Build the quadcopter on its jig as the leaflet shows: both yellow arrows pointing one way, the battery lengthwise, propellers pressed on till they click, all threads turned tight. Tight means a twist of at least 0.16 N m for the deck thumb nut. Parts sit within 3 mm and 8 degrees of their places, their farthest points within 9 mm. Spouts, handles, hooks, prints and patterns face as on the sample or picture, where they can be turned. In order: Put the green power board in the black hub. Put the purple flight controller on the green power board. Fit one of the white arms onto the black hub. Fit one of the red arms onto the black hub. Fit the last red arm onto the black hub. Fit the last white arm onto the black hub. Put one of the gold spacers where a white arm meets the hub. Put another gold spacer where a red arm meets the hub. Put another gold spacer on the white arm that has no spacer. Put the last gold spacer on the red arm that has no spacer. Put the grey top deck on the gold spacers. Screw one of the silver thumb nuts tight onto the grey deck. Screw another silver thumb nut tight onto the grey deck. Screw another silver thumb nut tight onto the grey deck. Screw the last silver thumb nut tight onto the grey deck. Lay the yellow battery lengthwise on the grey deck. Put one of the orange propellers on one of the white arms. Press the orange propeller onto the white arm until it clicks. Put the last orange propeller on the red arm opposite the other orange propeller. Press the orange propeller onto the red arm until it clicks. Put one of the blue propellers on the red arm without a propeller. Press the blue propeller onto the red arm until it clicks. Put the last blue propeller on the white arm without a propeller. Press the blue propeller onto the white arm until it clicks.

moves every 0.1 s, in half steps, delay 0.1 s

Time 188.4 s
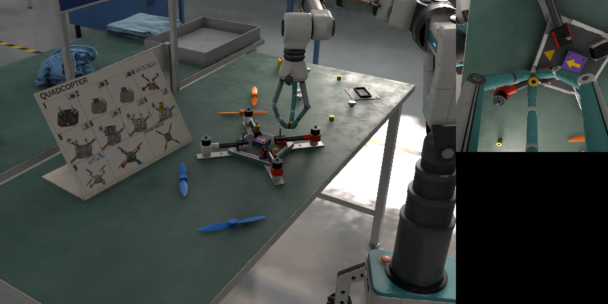C529 R542678615500600499428501570011t500491699i511506699m488507699e570599701

R480498518i493497498m507495497
R493498505
hold
hold
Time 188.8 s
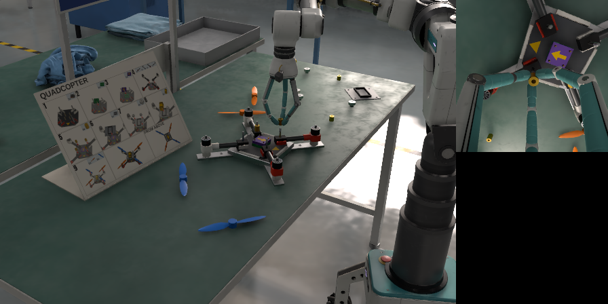C529 R537678619500600500428500570011t500491699i511507699m488507699e572599704

hold
R503500496t500505498i492496497m508496497
R503504496
R503510496500498500500
R502516498i491495497m509496497
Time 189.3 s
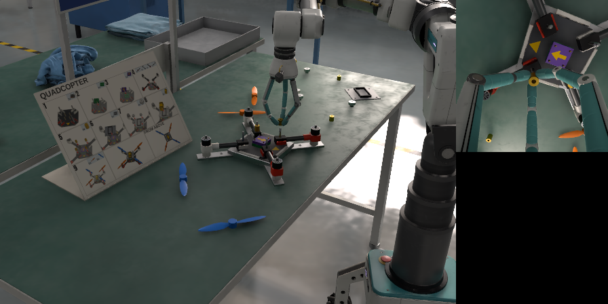C529 R537679619500600500428500570011t500491699i511507699m488507699e571599704

R502518498
R502516498
R503510496t500506498m509495496
R503506496i490495496
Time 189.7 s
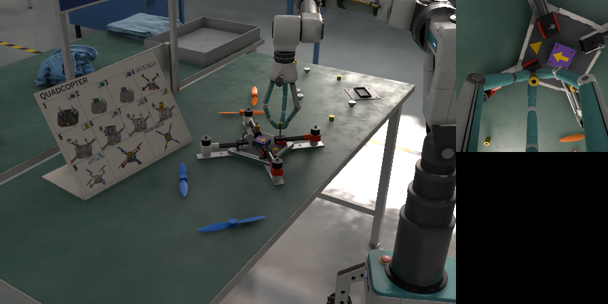C529 R538682619500600500428500569011t500491699i511507699m488507699e571601704

hold
hold
R500498498m510495496
hold
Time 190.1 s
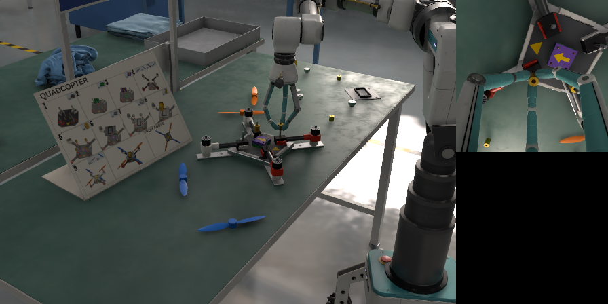C529 R538683619500600500428500569010t500491699i510506699m488507699e571602704

Ri489495496m510494496
hold
hold
R502502498
